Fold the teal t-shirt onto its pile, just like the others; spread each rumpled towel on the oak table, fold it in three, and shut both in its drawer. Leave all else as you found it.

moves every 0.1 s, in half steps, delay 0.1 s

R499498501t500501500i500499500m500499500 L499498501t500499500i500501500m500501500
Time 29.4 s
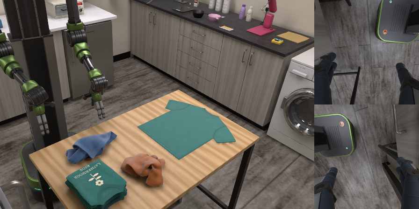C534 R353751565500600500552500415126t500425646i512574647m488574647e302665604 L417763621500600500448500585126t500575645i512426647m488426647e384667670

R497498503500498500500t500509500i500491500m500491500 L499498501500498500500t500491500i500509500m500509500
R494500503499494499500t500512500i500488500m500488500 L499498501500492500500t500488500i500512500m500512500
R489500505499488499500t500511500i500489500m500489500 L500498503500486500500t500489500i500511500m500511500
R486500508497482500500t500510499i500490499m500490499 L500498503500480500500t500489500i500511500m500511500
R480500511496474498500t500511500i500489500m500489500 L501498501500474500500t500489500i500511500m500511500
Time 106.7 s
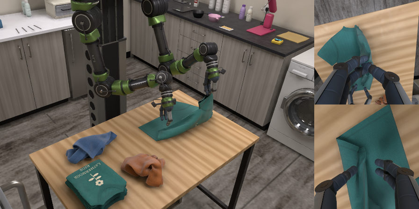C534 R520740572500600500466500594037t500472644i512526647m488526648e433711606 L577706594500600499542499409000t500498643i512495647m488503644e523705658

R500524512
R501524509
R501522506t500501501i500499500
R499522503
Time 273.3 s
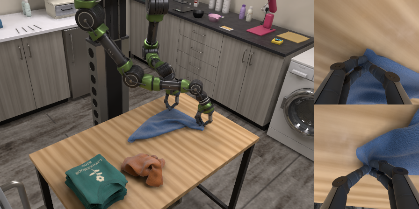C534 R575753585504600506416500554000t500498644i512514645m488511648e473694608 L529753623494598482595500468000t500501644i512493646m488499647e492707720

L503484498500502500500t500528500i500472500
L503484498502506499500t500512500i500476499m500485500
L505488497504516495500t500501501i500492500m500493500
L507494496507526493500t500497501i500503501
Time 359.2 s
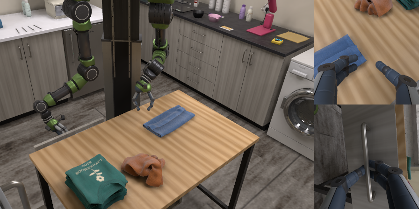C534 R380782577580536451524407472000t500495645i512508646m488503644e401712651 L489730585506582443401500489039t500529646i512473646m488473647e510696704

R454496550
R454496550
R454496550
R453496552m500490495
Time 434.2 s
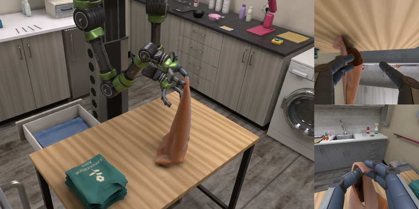C534 R533659532544529415412494452000t500493644i512503646m488503645e444707600 L531722591538553424591495542055t500537646i512465646m488464646e501710710

hold
R498498501501502497500
hold
hold
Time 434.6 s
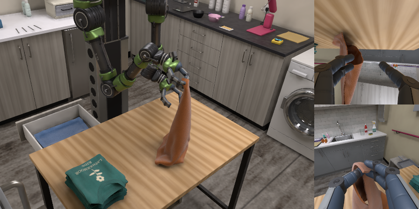C534 R533659531543531415411500455000t500493644i512503646m488503645e445707600 L531723590539551423589500545055t500537646i512465646m488464646e501710709

hold
hold
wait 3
R493504507500498500500 L494500506
R486510511502494499500 L490502514500502500500
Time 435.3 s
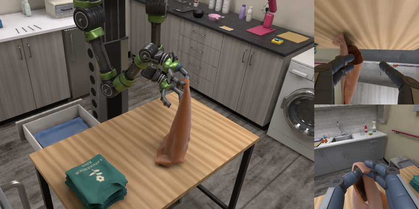C534 R533659531543531415411500455000t500493644i512503646m488503645e444707600 L531723590539551423589500545055t500537646i512465646m488464646e501710709

R479518519502488499500 L483506525503504501500
R470526524502482496500 L478508533504506502500
R466532529502478496500 L473510536504506502500
R461534532502476496500 L472512537504506502500
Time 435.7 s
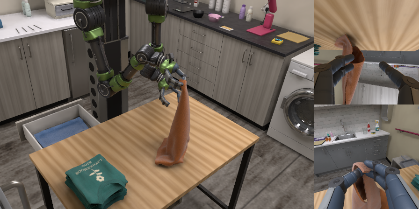C534 R530662534548531418414501449000t500493644i512503646m488503645e440708602 L528724594537552423590500543055t500537646i512465646m488464646e502710712

R460534533502476496500 L469512534506506501500
R461534535502476496500 L470514531507508503500
R459532536502476496500 L470514527507508503500
R457530537502474496500 L472514523507508503500
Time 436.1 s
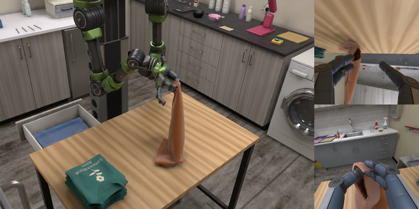C534 R524668539559531426421503438000t500493644i512503646m488503645e429711607 L524726599533555423592500540055t500537646i512465646m488464646e505708718

R456526538503474498500 L472514516507506503500
R456524538503476501500 L472514511507506503500
R457522540503476501500 L471514507509506503500
R457522540503476501500 L469514503509506503500
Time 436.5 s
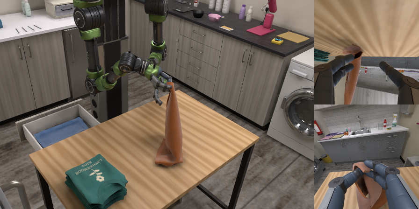C534 R518673545569532435430505428000t500493644i512503646m488503645e420712613 L519728601530558424593500536055t500537646i512465646m488464646e507707720

R456522543503476501500 L466514498509506503500
R456520543503476501500 L462514496508506502500
R456516543503476501500 L461514494508506502500
R458514541503478501500 L461512492507504503500
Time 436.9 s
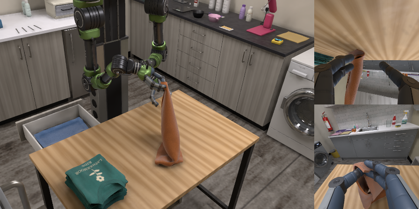C534 R511676552577533445441506420000t500494644i512503646m488503645e414712619 L514731601526562426594500533055t500537646i512465646m488464646e508708718

R460512538501480502500 L465512489507504503500
R463510535501482502500 L466512488507504503500
R471508528501484502500 L472508490507504503500
R476504522501488502500 L477506491
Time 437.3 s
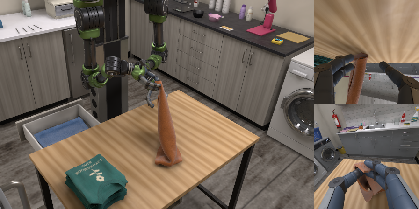C534 R505678558582534454450506414000t500494644i512503646m488503645e411712625 L508733599524565428595500531055t500537646i512465646m488464646e509709714

R485502514
hold
R498498504500498500500
hold
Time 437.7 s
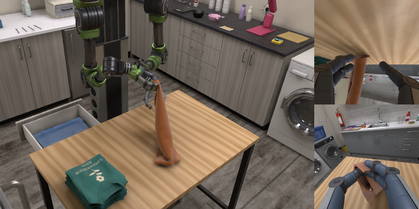C534 R503679560584534458453506412000t500494644i512503646m488503645e410712627 L506734598523566429595500531055t500537646i512465646m488464646e508709712

hold
hold
R498500501
hold
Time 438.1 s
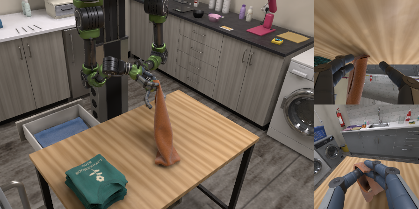C534 R503679560584534458454506412000t500494644i512503646m488503645e410712626 L506734598523566429595500530055t500537646i512465646m488464646e508709712

hold
hold
hold
hold
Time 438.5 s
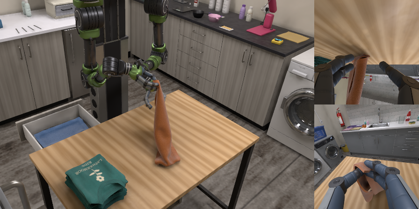C534 R503679560584534458454506412000t500494644i512503646m488503645e410712627 L506734598523566429595500530055t500537646i512465646m488464646e508709712

hold
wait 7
L495502489500496500500t500503500i500496500m500497500
L490504473500492500500t500506500i500494500m500494500
L486506456500488500500
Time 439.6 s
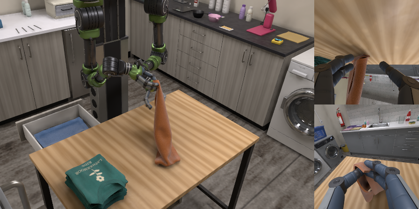C534 R503679560584534458454506412000t500494644i512503646m488503645e410712627 L506734597523566429595500531057t500538646i512463647m488463646e508710711

L484506446500484500500
L485508440500484500500
L486508438501482502500
L492508439501482502500
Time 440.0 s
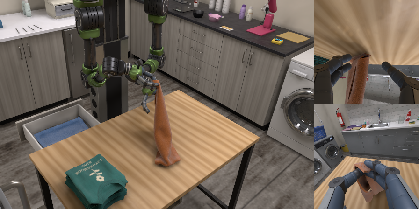C534 R503679560584534458454506412000t500494644i512503646m488503645e410712627 L504735589529566431592500539066t500542646i512459646m488459646e504712701

L496506438501482502500
L503506438502484499500
L509506440500488500500
L515506443
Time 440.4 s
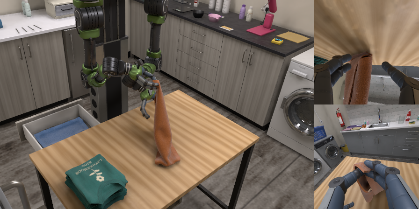C534 R503679560584534458454506412000t500494644i512503646m488503645e410712627 L504737579535567435588500548066t500542646i512459646m488459646e499712688

L522506445
L525506450
L526504455
L522504464
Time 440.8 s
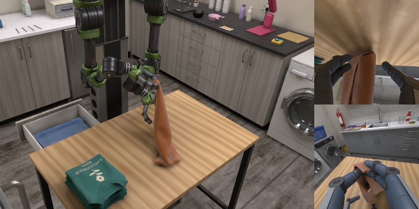C534 R503679560584534458454506412000t500494644i512503646m488503645e410712627 L507738570536567435587500549066t500542646i512459646m488459646e496712680

L518500472
L511500484
hold
hold
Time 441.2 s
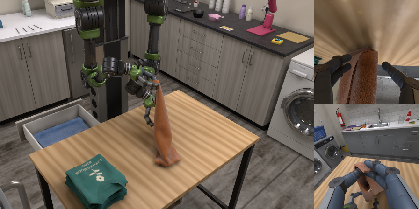C534 R503679560584534458454506412000t500494644i512503646m488503645e410712627 L510738565536567435587500549066t500542646i512459646m488459646e496711676

hold
hold
hold
R499498503
L500498504
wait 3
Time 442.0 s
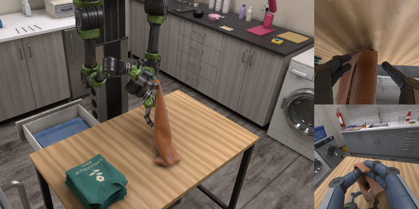C534 R503679560584534458454506412000t500494644i512503646m488503645e410712627 L510738565536567435587500549066t500542646i512459646m488459646e496711676

hold
L501498502t500495500i500505500m500505500
L503498501
Lt500495500i500505500m500505500
L502500499t500495500i500505500m500505500
L502500499t500495500i500505500m500505500
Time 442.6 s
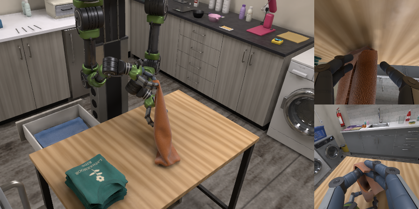C534 R503679560584534458454506412000t500494644i512503646m488503645e410712627 L511738565536567435587500549057t500538646i512464647m488463646e496711676

L502500499t500495500i500505500m500505500
L502498499t500495500i500505500m500505500
Lt500495500i500505500m500505500
Lt500495500i500505500m500505500
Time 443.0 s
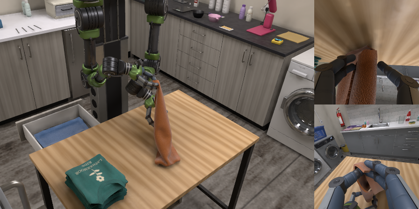C534 R503679560584534458454506412000t500494644i512503646m488503645e410712627 L511738565536567435587500549046t500532646i512469647m488469647e496711675

Lt500495500i500505500m500505500
Lt500495500i500505500m500505500
Lt500495500i500505500m500505500
Lt500495500i500505500m500505500
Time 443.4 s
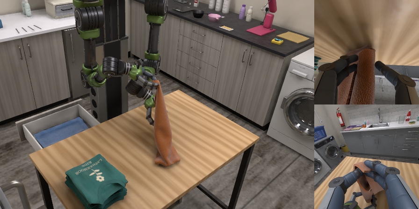C534 R503679560584534458454506412000t500494644i512503646m488503645e410712627 L511738565536567435587500549035t500526646i512474647m488474647e496711675

Lt500495500i500505500m500505500
Lt500495500i500505500m500505500
Lt500495500i500505500m500505500
Lt500495500i500505500m500505500
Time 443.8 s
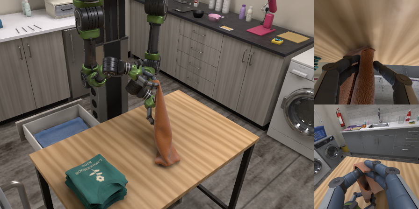C534 R503679560584534458454506412000t500494644i512503646m488503645e410712627 L511738565536567435587500549024t500521646i512480647m488480647e496711675

Lt500495500i500505500m500505500
Lt500495500i500505500m500505500
Lt500495500i500505500m500505500
Lt500495500i500505500m500505500
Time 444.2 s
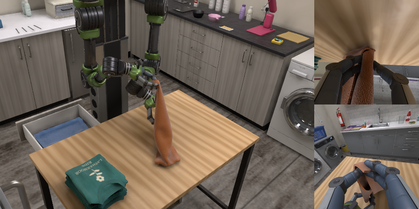C534 R503679560584534458454506412000t500494644i512503646m488503645e410712627 L511738565536567435587500549012t500515646i512485647m488485647e496711675

Lt500495500i500505500m500505500
Lt500495500i500505500m500505500
Lt500494500i500505500m500505500
Lt500494500i500506500m500506500
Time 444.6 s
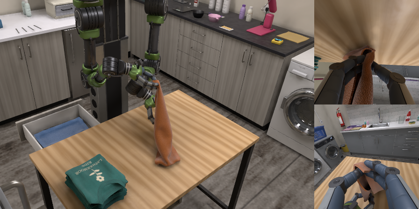C534 R503679560584534458454506412000t500494644i512503646m488503645e410712627 L511738565536567435587500549004t500511646i512490647m488490647e496711675

Lt500493499i500507499m500506499
Lt500498499i500508499m500508499
Li500509498m500509498
Lt500490496i500507497m500507497
Lt500480491i500512494m500512494
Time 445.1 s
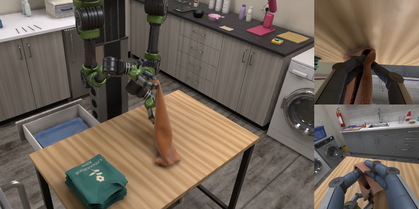C534 R503679560584534458454506412000t500494644i512503646m488503645e410712627 L511738565536567435587500549002t500512648i512493649m488492648e496711675

Lt500473486i500517490m500517490
Lt500473485i500519490m500519490
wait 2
R501498502 L503498505502500499500
R503498501496498500500 L508496509503502498500
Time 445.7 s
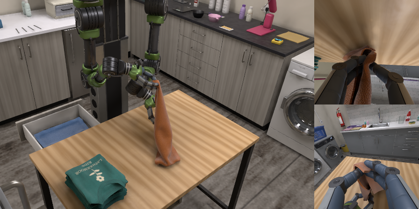C534 R503679560584534458454506412000t500494644i512503646m488503645e410712627 L511738565536567435587500549000t500509647i512493648m488493647e496711675

R506498498492498503500 L516492514504506495500
R509498496488496503500 L524488518507510493500
R511496495484494505500 L531484525508512490500
R513496491483494506500 L537480528510514489500
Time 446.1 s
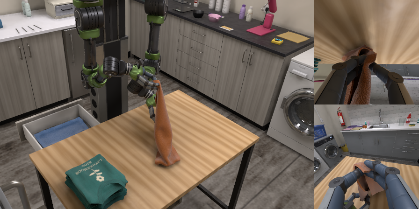C534 R504679559584534458455502411000t500494644i512503646m488503645e411712625 L514737566536568436589497546000t500509647i512493648m488493647e496712677

R517496489478492507500 L543478534511514488500
R519496488477492508500 L548474534513516487500
R520494487474492507500t500526483 L552472536515518486500
R522492486474492507500 L553470535515520486500
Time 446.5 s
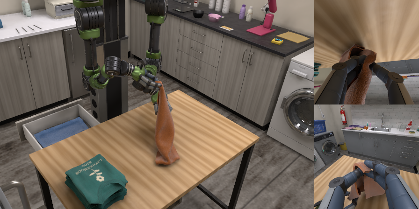C534 R507678557585532458459490410000t500494643i512503646m488503645e413712621 L520734571535570438592488538000t500509646i512493648m488493647e498712682

R524492485474492507500 L555468534515520486500
R522490483475490509500 L557466530514518484500
R524488482475490509500 L558464527514518484500
R526486481473490510500 L560460523515518483500
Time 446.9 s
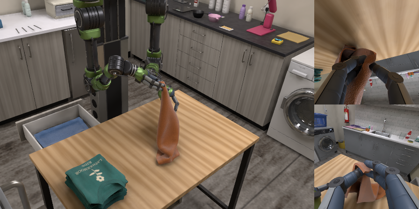C534 R510677555586530457464475410000t500494643i512503646m488503645e417712616 L529729576534572440594479527000t500508646i512493648m488493647e499712688

R529484482472492508500 L561458520516518485500
R529484482470492509500 L560456516515518486500
R530480481470492509500 L561454510514518484500
R531478478470492509500 L562450508514518484500
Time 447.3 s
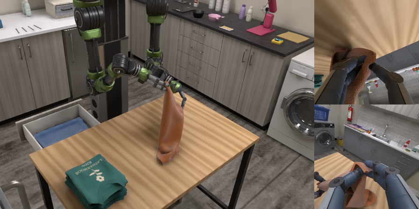C534 R515675551586527457470460413000t500494643i512503646m488503645e422712610 L539723579533575443594469515000t500508646i512493648m488493647e499712690

R534476476470492509500 L563448502514518484500
R536476475468492509500 L565444498514516484500
R536474475468492509500 L566442496514516484500
R537472472468494509500 L567442493514516484500
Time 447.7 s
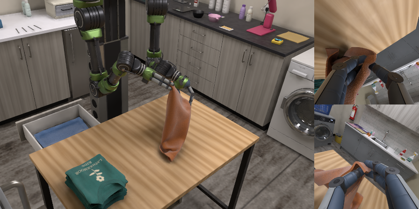C534 R521671547587524457476445420000t500494643i512503646m488503645e428711603 L549715579534576445592461503000t500508646i512493648m488493647e500712688

R537470472468494509500 L566440488514516484500
R539470472469494511500 L567438486514518484500
R540470470469492511500 L565438482512518485500
R540468470469492511500 L565438479512518485500
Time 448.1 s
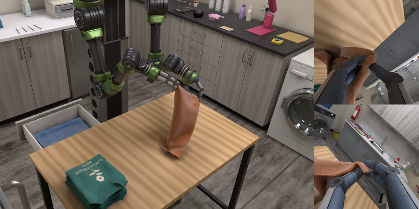C534 R527667542587521456482431430000t500494643i512503646m488502645e435708596 L560706577535578448588454491000t500508646i512493648m488493647e502712681

R542468469468492509500 L564438478514516484500
R542468469468492509500 L565438475514516484500
R542468466470494509500 L564438473512516485500
R542468466470494509500 L563440472510514486500
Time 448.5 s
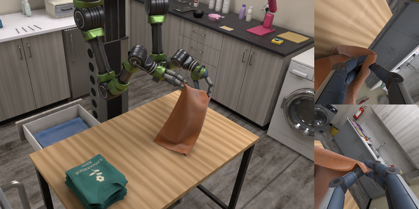C534 R533662537588519456489419443000t500494643i512503646m488502645e443705590 L570696573537579451583448480000t500508646i512493648m488493647e507710671

R544468465473496510500 L560440471510512489500
R544468465473496510500 L559440469508510490500
R543468463475496509500 L558442468507510493500
R543468463475496509500 L557444466506510494500
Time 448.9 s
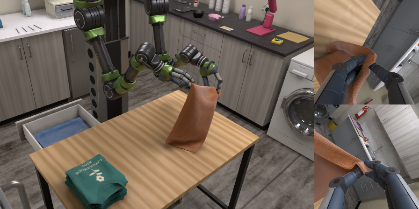C534 R541658531588517456495411455000t500494643i512503646m488502645e450700585 L580687568538579452578445471000t500508646i512493648m488493647e513707661

R543470463476496511500 L557446466506510494500
R543470463476496511500 L554446465507508493500
R543472463476496511500 L551448465507508493500
R541472464477496508500 L549450466507508493500
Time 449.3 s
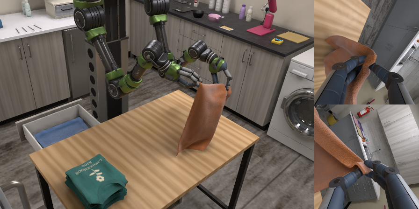C534 R548653524588516456501405467000t500494643i512503646m488502645e457695580 L589679562539580454575444465000t500508646i512493648m488493647e521702652

R538474466479496509500 L545452466506508494500
R534474468479498509500 L543454470506508494500
R534476471481498507500 L538458471504508495500
R530478473483498506500m500481488 L535462473504506495500
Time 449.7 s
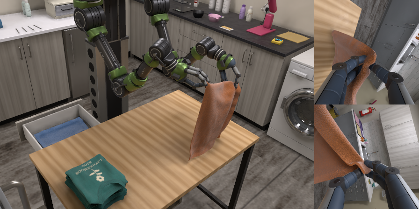C534 R554649519589515456506403479000t500494643i512503646m488502645e463690576 L597672557539580455571443460000t500508646i512493648m488493647e527696644

R527480475484498505500 L531466478504506495500
R522484479486498504500 L528470480
R517486482489498505500 L521476484502504496500
R513488487491498504500 L517480486
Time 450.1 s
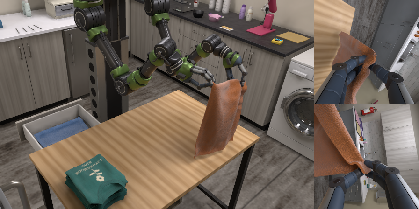C534 R559647514589514456510401487000t500494643i512503646m488502645e467686574 L602667553539581456569442456000t500508646i512493648m488493647e532691639

R509490492 L511486491502502499500
L505490497502502499500
hold
hold
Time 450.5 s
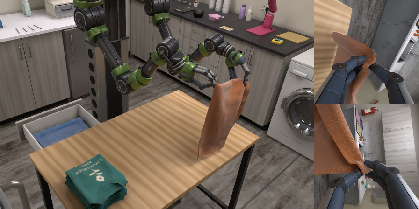C534 R561645513589514456511401490000t500494643i512503646m488502645e469684573 L604665551539581456568442455000t500508646i512493648m488493647e534688637

hold
L498498501
hold
hold
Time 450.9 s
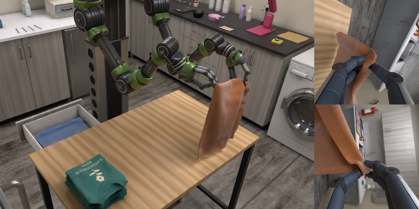C534 R561645513589514456511401490000t500494643i512503646m488502645e469684573 L604665551539581456568442455000t500508646i512493648m488493647e534688637

hold
hold
hold
hold
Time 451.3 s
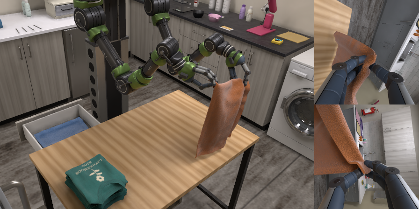C534 R561645513589514456511401490000t500494643i512503646m488502645e469684573 L604665551539581456568442455000t500508646i512493648m488493647e534688637

hold
hold
hold
hold
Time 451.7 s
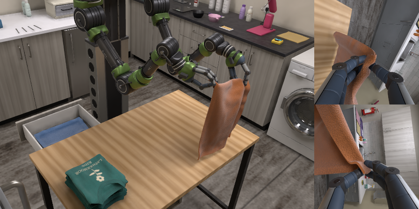C534 R561645513589514456511401490000t500494643i512503646m488502645e469684573 L604665551539581456568442455000t500508646i512493648m488493647e534688637

hold
hold
hold
hold
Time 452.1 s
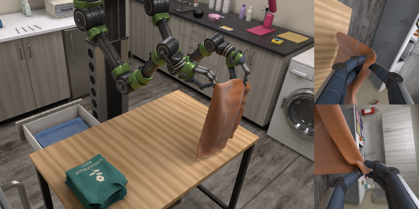C534 R561645513589514456511401490000t500494643i512503646m488502645e469684573 L604665551539581456568442455000t500508646i512493648m488493647e534688637

hold
hold
hold
hold
